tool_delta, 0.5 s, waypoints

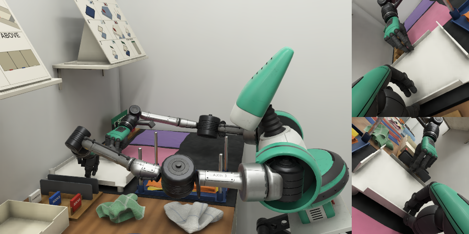R -252 519 1350, -24 94 -25, -33 -33 -89, 0, tips 15 41 124, 24 52 125, 6 54 125, -10 43 56, -22 42 51. L -304 503 1150, -17 97 18, -10 16 -98, 19, tips 15 -30 124, 23 -64 126, 6 -64 126, -10 -40 66, -21 -39 60. Base. Camera 556, 0 25 97, 100 0 0

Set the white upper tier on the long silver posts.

R500500500500499500500t505537478i497487494m498478484r500500500l500500500 L502504509500500500501t500500500i500500499m500500499r500500500l500500499 B500500500
